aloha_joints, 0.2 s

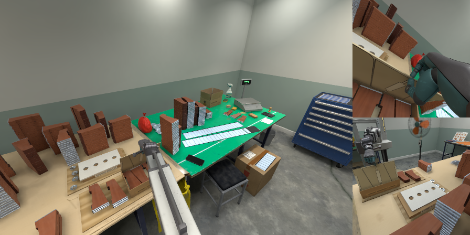R joints 23 88 76 10 -31 -10, 732 -253 225, 33 -8 -94, 89 -30 34, 0, tips 18 39 104, 20 52 103, 7 32 70, -8 28 65, -16 31 56. Torso joints 696. Base. Camera 19 106 904, 63 -62 -48, -70 -71 0
[0.404, 1.532, 0.076, 0.177, -0.545, -0.179, 0.00, 0.018, 0.039, 0.104, 0.020, 0.052, 0.103, 0.007, 0.032, 0.070, -0.008, 0.028, 0.065, -0.016, 0.031, 0.056, 0.696, 0.000, 0.000, 0.000]

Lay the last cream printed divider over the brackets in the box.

[0.413, 1.504, 0.049, 0.150, -0.567, -0.165, 0.00, 0.019, 0.044, 0.100, 0.021, 0.046, 0.099, 0.007, 0.032, 0.071, -0.008, 0.029, 0.064, -0.016, 0.031, 0.057, 0.696, 0.000, 0.000, 0.000]
